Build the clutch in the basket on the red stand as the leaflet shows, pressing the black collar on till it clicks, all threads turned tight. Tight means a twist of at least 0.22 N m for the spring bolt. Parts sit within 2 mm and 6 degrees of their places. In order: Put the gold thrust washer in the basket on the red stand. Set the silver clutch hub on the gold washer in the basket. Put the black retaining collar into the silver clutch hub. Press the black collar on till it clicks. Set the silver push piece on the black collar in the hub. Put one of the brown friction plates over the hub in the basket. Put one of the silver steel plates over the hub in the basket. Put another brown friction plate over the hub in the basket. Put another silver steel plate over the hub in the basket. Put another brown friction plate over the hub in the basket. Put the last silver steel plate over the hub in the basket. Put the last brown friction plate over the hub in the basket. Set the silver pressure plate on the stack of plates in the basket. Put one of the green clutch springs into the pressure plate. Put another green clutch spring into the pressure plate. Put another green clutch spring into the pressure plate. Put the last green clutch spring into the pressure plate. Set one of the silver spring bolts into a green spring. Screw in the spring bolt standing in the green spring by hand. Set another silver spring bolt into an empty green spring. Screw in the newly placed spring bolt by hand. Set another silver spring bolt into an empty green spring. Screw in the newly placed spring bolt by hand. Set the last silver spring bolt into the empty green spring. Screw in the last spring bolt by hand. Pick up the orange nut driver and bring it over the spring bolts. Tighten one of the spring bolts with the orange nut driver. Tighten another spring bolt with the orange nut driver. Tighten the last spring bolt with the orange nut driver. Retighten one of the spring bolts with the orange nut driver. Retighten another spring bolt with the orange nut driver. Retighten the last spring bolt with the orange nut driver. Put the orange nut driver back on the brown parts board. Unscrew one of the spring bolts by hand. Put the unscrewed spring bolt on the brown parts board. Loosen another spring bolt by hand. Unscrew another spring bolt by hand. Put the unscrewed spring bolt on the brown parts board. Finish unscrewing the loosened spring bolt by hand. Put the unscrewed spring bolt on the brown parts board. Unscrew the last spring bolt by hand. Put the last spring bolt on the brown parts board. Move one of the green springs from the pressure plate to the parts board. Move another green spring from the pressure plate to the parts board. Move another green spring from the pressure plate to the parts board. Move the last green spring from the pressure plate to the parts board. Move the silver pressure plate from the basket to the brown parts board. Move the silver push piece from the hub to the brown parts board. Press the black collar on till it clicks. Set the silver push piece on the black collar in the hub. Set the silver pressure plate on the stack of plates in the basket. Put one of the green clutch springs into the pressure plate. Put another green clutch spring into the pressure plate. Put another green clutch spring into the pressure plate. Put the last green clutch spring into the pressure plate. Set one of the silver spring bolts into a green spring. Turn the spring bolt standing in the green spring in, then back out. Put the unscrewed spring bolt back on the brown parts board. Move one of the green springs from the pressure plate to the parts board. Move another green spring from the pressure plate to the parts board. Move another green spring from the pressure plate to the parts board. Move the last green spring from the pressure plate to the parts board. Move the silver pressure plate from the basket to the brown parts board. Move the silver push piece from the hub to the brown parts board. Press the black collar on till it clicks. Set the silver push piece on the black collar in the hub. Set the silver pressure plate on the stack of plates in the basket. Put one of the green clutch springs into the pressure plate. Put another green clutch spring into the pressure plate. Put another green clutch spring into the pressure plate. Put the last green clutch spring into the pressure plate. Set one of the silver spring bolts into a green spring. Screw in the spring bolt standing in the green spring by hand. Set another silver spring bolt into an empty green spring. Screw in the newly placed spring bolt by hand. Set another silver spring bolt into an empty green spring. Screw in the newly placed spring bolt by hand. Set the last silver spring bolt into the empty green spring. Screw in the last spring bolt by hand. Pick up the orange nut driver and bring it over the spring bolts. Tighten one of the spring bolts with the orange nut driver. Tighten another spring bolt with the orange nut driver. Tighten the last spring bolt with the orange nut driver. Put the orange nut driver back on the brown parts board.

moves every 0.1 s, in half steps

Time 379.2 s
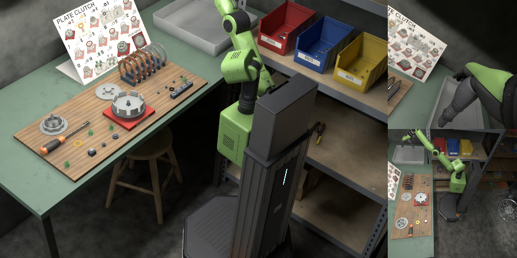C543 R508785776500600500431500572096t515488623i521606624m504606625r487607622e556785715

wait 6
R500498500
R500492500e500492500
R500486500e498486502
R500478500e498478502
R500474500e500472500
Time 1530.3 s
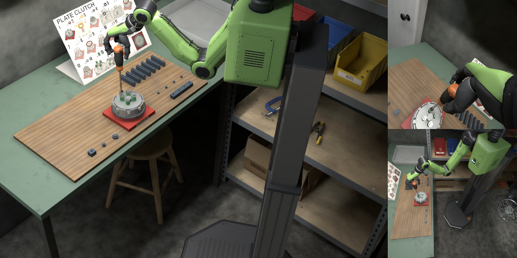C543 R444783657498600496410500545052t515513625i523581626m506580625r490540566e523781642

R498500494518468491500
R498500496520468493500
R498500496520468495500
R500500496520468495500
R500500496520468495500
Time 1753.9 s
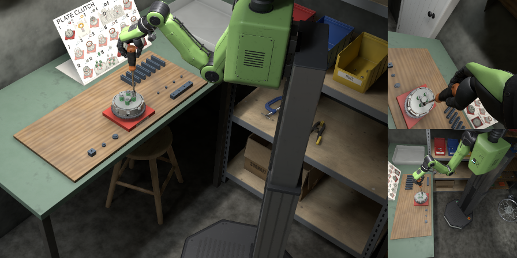C543 R456784657503599515402499521025t514527624i523566625m507566624r490543556e532785641

R500500496
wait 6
Rt506535485i498482493m499484495
hold
hold
R498500496496504500500
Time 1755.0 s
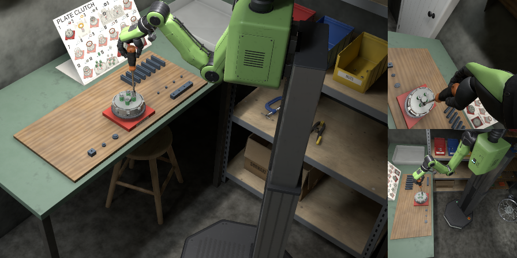C543 R456784657503599515402499521024t515527624i524567625m507566625r490543556e532785641

R498500496494508502500
R500500498492510502500
R500500498492512502500
R500500498492512502500
R498500498492512502500
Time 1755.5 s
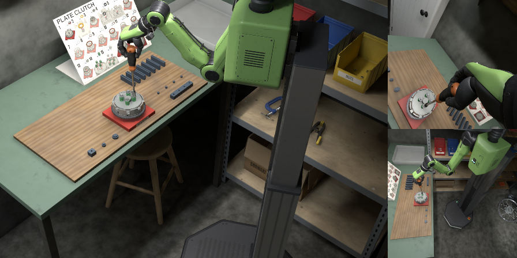C543 R456784657502600509405499531024t515527624i524567625m507566625r490543556e532785642

R498500496490512503500
R500500496490514503500
R500500498492514502500
R500500498492512504500
R498500496492510504500
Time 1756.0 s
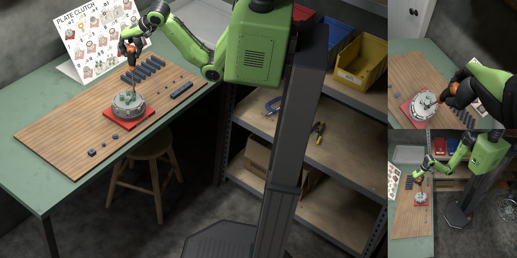C543 R456784657500600503409499541024t515527624i524567625m507566625r490543556e532785643

R500500496494510502500
hold
R498500496
hold
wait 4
R498500494498500500500
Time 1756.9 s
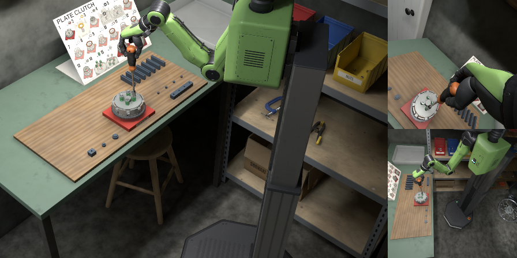C543 R456784657500600501410499544024t515527624i524567625m507566625r490543556e532785643

hold
hold
hold
R500500496496504502500
R500500496492510504500
R500500496490516507500
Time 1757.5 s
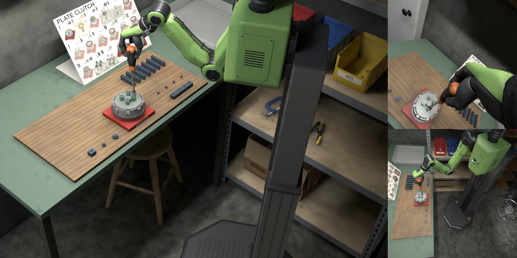C543 R456784657498600498412499548024t515527624i524567625m507566625r490543556e533785643

R500500498488520507500t507535485i497481492m499485495
R500500498486522507500
R500500498486522509500
R500500498487520511500
R502500496487520511500
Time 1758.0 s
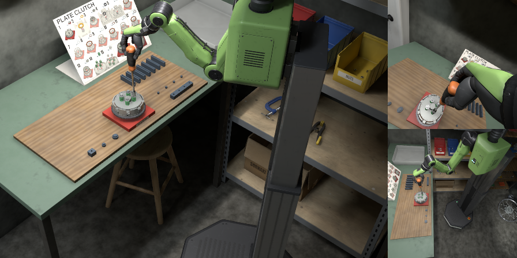C543 R456784657489599488423499563024t516527624i523567625m506566625r490543556e535785644

R502500496487520511500
R502500498487520513500
R500500498487520513500t504535486i498480493m500486496
R502500496487520513500
R502502496487520515500
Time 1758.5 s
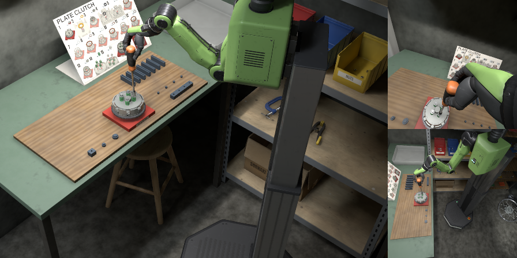C543 R457784657476595481435499576024t515527624i523567625m506566625r490543556e540786645

R502502496487518515500
R502502496487518515500
R502502498487516517500
R502502498487516519500
R502504498487514521500
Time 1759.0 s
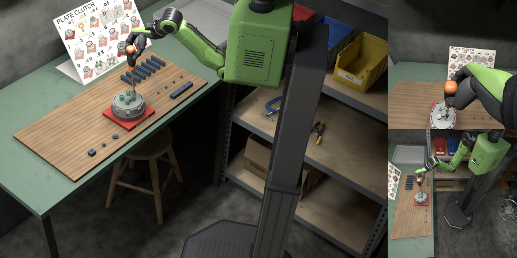C543 R457784657460588476447499585024t514527624i523567625m506567625r490543556e547788646

R502504496487514521500
R502504498487512519500
R502502498489510517500
R500502498493506512500
hold
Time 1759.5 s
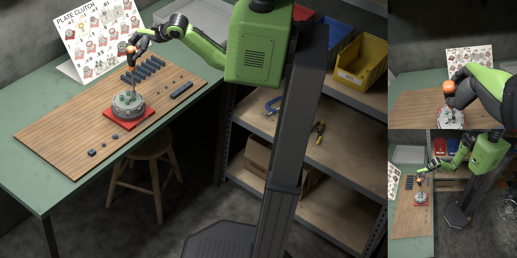C543 R457784657447580473455500589025t514527624i524567625m506567625r490543556e555788646

R498500496498502504500
hold
R498500496498500502500
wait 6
Rt504518495i499489497m500492498
Rt501500500i500499500m500499500
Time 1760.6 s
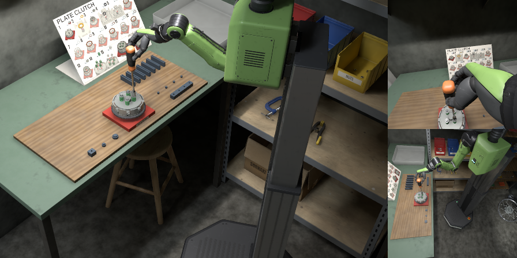C543 R457784657446580473455500589025t514527624i524568625m506567625r490543556e556788646

Rt500499500i500502500m500502500
Rt500498500i500503500m500503500
Rt500498500i500504500m500504500
Rt500492500i500507500m500508500r500499502
Rt501488500i500511500m500512500r500498506
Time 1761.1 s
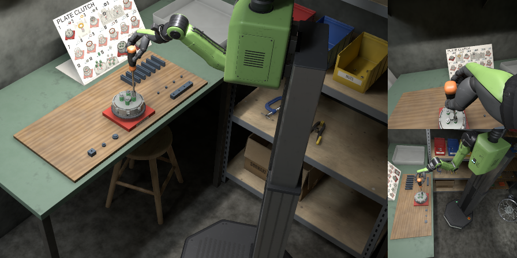C543 R457784657445579473455500589039t514520624i524575626m506574626r490542557e556789646

Ri500508500m500509500r500497507
Rt501495500r500498506
Rm501501500r500499504
Rr500500503
hold
R500500500502498498500
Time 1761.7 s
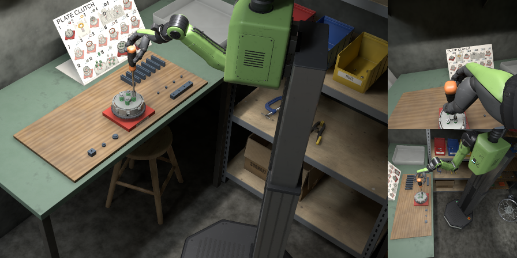C543 R457784657445579473455500589053t515513624i524581626m507581626r490540566e556789646

R500500500504496494500
R498500500507494488500
R496498498511488479500
R494496498515484475500
R494496498517478473500
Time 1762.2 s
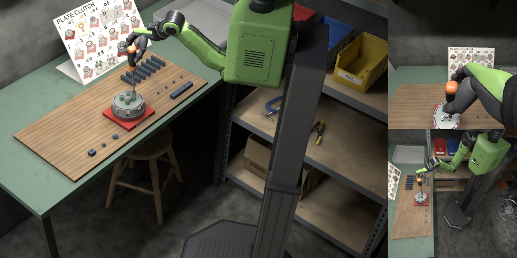C543 R457784657458588475448499585053t515513624i524581626m507581626r490540566e549788645

R494498498519476475500
R496496496519474477500
R498496496517472479500
R498498496517470479500
R496498496519470481500
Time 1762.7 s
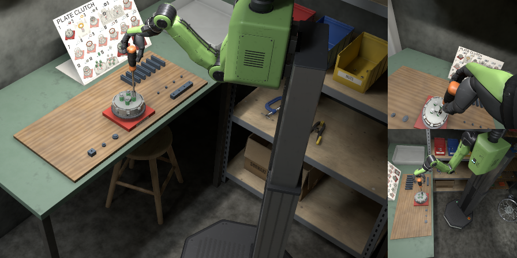C543 R457784656483597483429499571053t515513624i524581626m507581626r490540566e538786644

R496498498519468485500
R496500496519468487500
R498498496519468487500
R498498496519468487500
R498500496519468489500
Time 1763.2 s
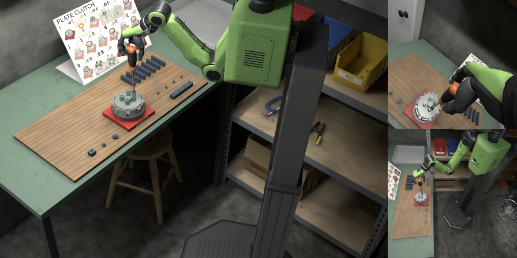C543 R457783656498600498412499547053t515513624i524581626m507581626r490540566e533785643

R498500494520466493500
R500500494520466493500
R500500496520466495500
R500500496520468495500
R500502494520468497500
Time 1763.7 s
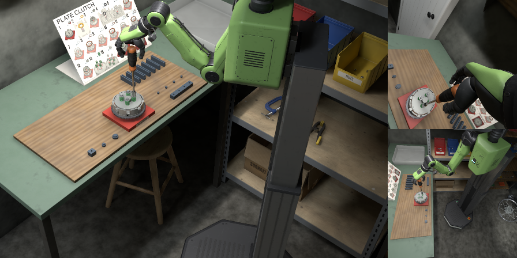C543 R457783656502599516402499519053t515513624i524581626m507581626r490540566e532785641

R500502494522466497500
R502500496522466499500
R504500496524468501500
R504502496524468503500
R504502496524470503500
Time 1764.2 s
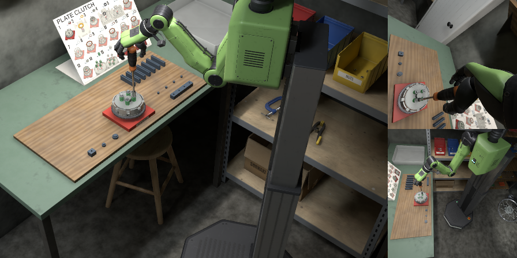C543 R457784656495593536401499490053t515513624i524581626m507581626r490540566e535787637

R502502496524470505500
R502502496526470507500
R504502496526472507500
R504502496525476509500
R504502496521480509500
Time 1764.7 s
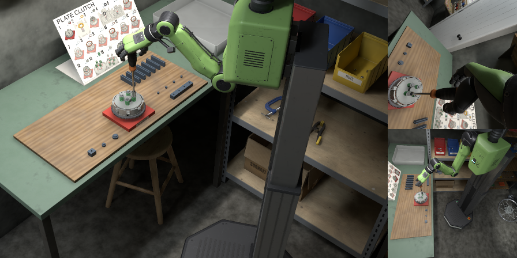C543 R457784656479582553406499465053t515513624i524581626m507581626r490540566e543789633

R502502498514486505500
R502502498508492504500
hold
R500500500
R500498500500500500500
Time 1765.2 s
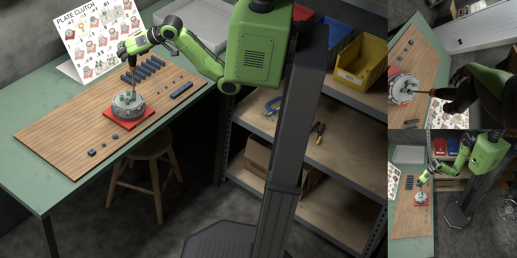C543 R457784655473577557409499459053t515513624i524581626m507581626r490540566e546790632

R500500500
hold
hold
hold
hold
R500500502
hold
hold
R500500500500500500500
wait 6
Rt500504500i500497500m500496500
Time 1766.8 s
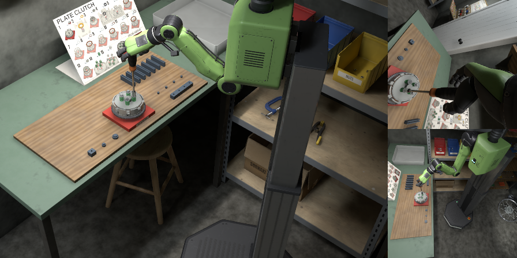C543 R457784656473577557409499459052t515513624i524581626m507581626r490540566e546790632

Rt500505500i500495500m500495500
Rt500505500i500495500m500495500
Rt500504500i500494500m500494500
Rt500504500i500494500m500494500
Rt500504500i500494500m500494500
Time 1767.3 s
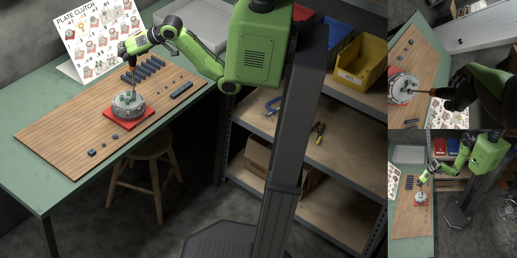C543 R457784656473577557409499459036t515520624i524572626m507571626r490540566e546790632

Rt500504500i500494500m500494500
Rt500504500i500494500m500494500
Rt500504500i500494500m500494500
Rt500502500i500494500m500497500
Rt499500500i500494500m500500499
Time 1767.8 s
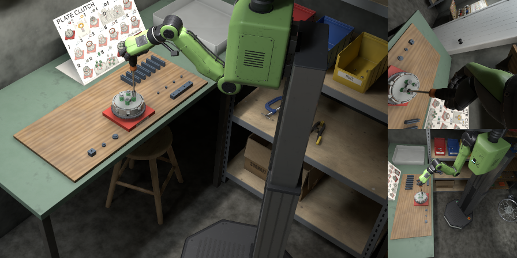C543 R457784656473577557409499459027t515522625i524563626m507565626r490540566e546790632

Rt500506499i499497499m500496498
Rt502521495i498492497m499490496r500500498
Rt503534489i497486495m499484494r500500497
Rt503533488i498485494
Rt503532488i498484494m499483493r500500497
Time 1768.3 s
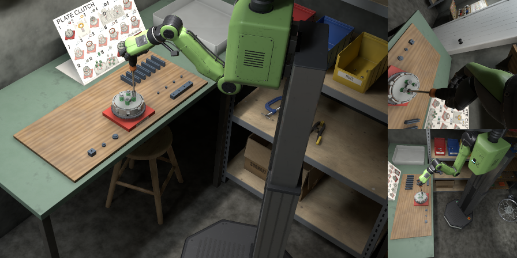C543 R457784656473577557409499459023t515525624i524563625m506564625r490540563e546790632

Rr500500497
hold
Rr500500497
hold
Rr500501497
R500498502
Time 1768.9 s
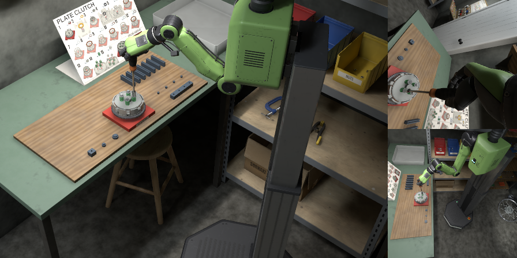C543 R457784656473577557409499459023t515525624i524562625m506564625r490540558e546790632

hold
Rr500501499
hold
hold
R500498500496504498500r500501499
R500498502494506496500
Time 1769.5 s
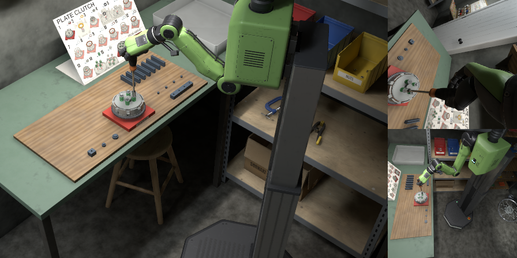C543 R457784656474578557409499460023t516525624i524562625m506564626r490542556e546790633

R498498502490510495500
R498498502486514495500
R496498502484516495500
R498498502484516495500
R498498502484516495500t502532488i497483494m500482492
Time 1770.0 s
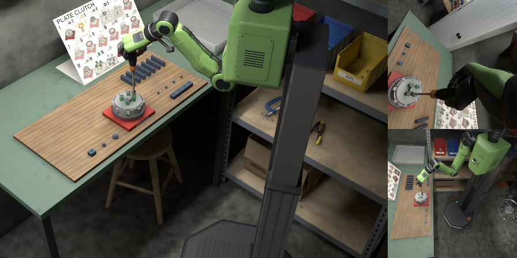C543 R457784656484585550404499470022t516526624i524562625m506564625r490543556e541789635

R498498502484518495500
R498498502484518495500t502534487
R498498500484518497500
R498498500484518497500
R498498500484518497500
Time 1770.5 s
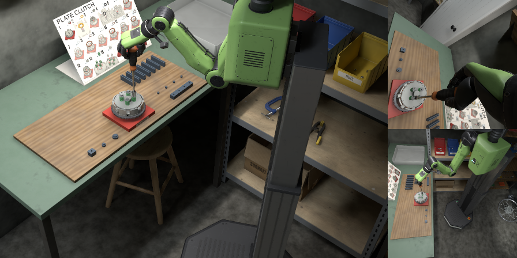C543 R457784657493592539401499486022t515525624i524562626m507564625r490543556e536787637

R498498502486518497500
R498498502486518499500
R498498500486520499500
R498500500486520499500
R498500498488516501500
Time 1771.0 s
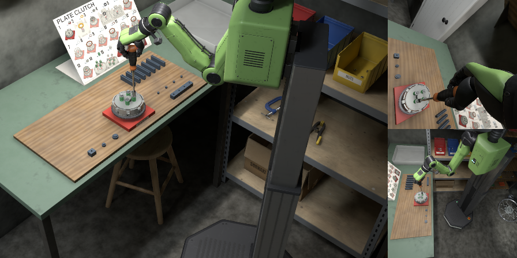C543 R456784657500596528400499503022t515525624i524561625m508564625r490543556e533786640

R500500498492512500500
hold
hold
R498500496
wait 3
R500500494498500500500
hold
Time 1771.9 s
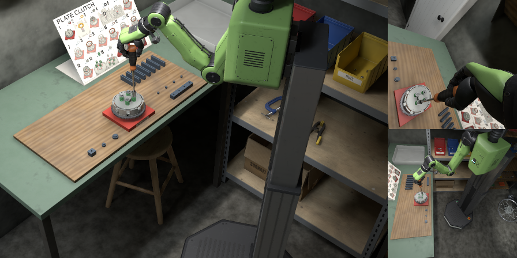C543 R456783657501597524400499508022t515525624i524561625m508564625r490543556e533786640

R500500494
Rt504535487
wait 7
R500500496496504498500
R498500498494508500500
R498500498490512501500
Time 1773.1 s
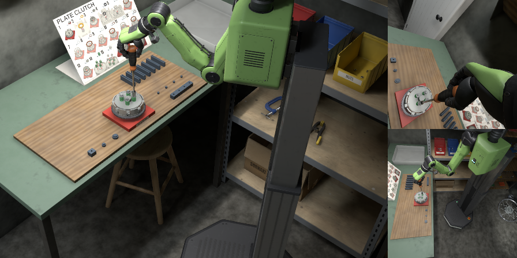C543 R456783657501598522401499511022t515525625i524561625m508564625r490543556e532785640

R500500498488516501500
R500500498488516501500
R500500500490516503500
R500500500490516503500
R500500498488516503500
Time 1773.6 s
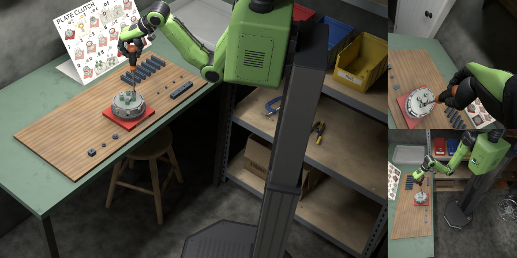C543 R456783657502599513403499526022t515525625i524561625m508564625r490543556e532785642

R498500498490514501500t505535486
R498500498492510500500
R500500496496506500500
R500500496
hold
hold
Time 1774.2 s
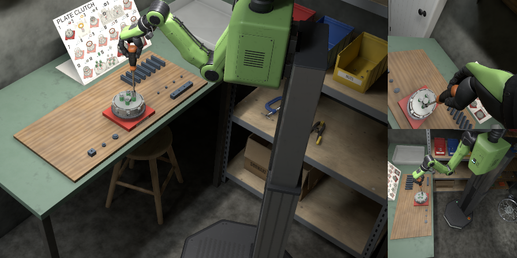C543 R456783657502600509405499531022t516525625i524561625m508563625r490543556e532785642

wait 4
R498500494
hold
hold
R500500496498502500500
hold
R500500496496504502500
R500500496494506502500
R500500498492512502500
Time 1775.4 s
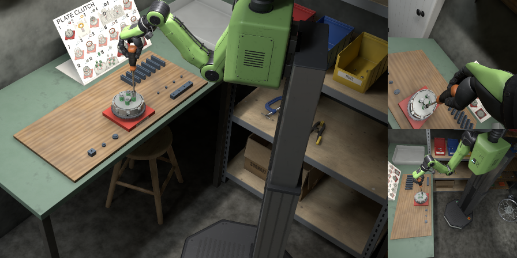C543 R456783657501600507406499534022t516525625i524561625m508563625r490543556e532785642

R500500498490516503500
R498500498488518505500
R498500498488518505500
R500500498488518507500
R502500496488518507500
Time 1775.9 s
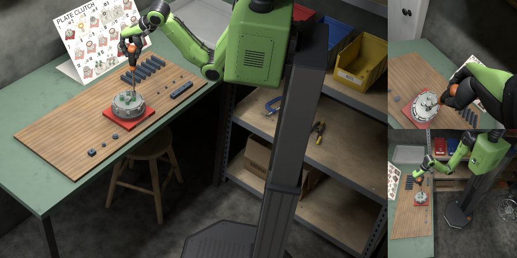C543 R456783657498600498412499548022t516525625i524561625m508563624r490543556e533785644

R502500496488518507500
R500500498488518507500
R498500498488518507500
R500500498488518507500
R500500498490514507500
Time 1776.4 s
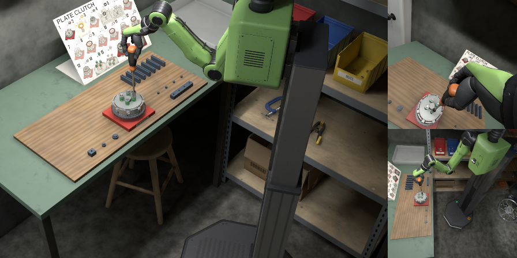C543 R456783657491599490421499561022t516525625i524561625m508563624r490543556e535785645

R500500498492510504500
R500500496
R500500496498502502500
hold
hold
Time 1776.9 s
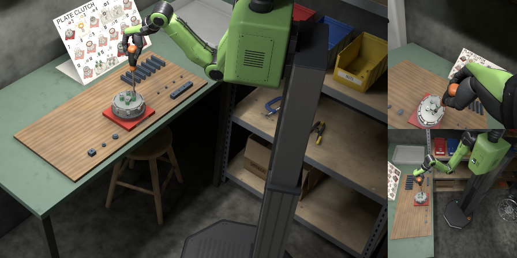C543 R457783658488599488424499565022t516525625i524561625m508563624r490543556e536785645

hold
R498500496496504502500
R498500496494508504500t504537485
R500500496490514509500t505537484m498482493
R502502496489518511500
R502502498487520513500
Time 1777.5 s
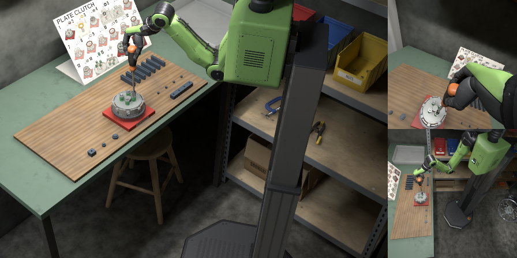C543 R456783658482597484430499571022t516525624i524561625m508563624r490543556e538786645

R502502498487518513500
R502502496489518513500
R502502496487518515500
R502502496487518517500
R502502498487516517500
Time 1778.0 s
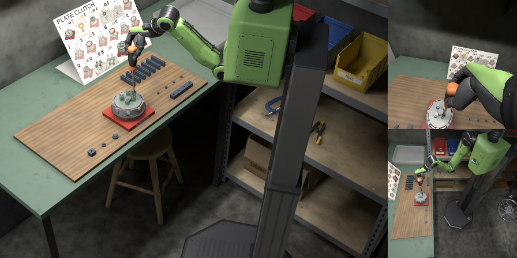C543 R457784658468592478442500582022t516525624i524561626m508563624r490543556e544787646

R502502496489514517500
R502502496489514519500
R502502496487514519500
R502502498489512519500
R502502498491508517500
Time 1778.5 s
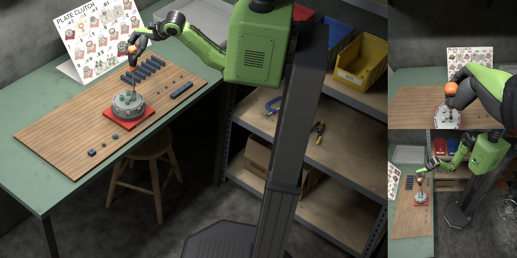C543 R457784658452584474453500588022t515525624i524561626m508563624r490543556e552788647

R502502496493506514500
R500502496494504508500
hold
hold
hold
hold
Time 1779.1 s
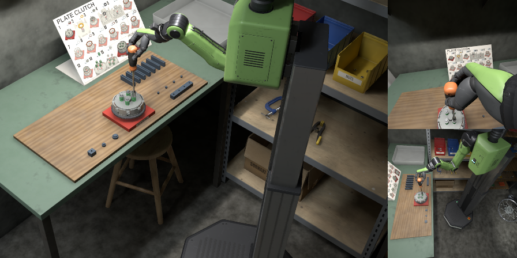C543 R457784658446580473455500589022t515525624i524561626m508563624r490543556e556788647

Rt503520494i499492497m498491497
Rt501500500i500499500m500499500
Rt500499500i500502500m500501500
Rt500498500i500503500m501503500
Rt500498500i500504500m501504500
Rt500494500i500510500m500508500r500499503
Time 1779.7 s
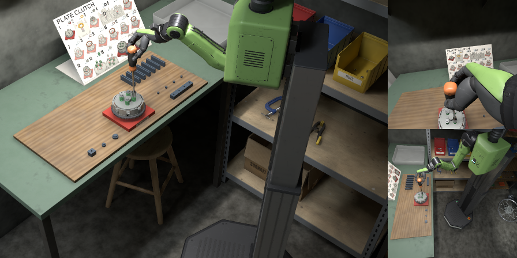C543 R457784657446580473455500589030t515522625i524565626m508567625r490543556e556788647

Rt500488500i500517500m499515501r500499505
Rt500491500m499512501r500499505
Rt500496499m499507500r500499506
Ri500502500r500499505
Rt500501500r500499504
